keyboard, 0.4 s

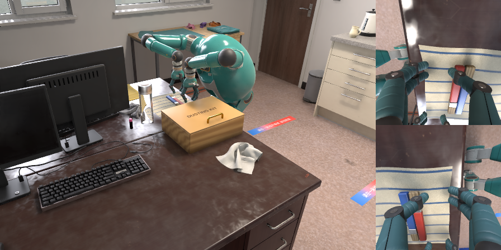R -62 777 1772, 0 100 0, 85 0 53, 38, tips 0 -28 145, 12 27 147, -12 27 146. L 17 774 1631, -1 100 0, -85 -1 -52, 38, tips 0 28 146, 12 -27 147, -12 -27 147. Base. Camera 810, 0 51 86, 100 -1 0

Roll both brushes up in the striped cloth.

R> a2 f6 x5 thumb 0 4 -1 index 0 -3 -1 middle 0 -3 -1 L> d1 f6 w1 x2 index 0 1 0
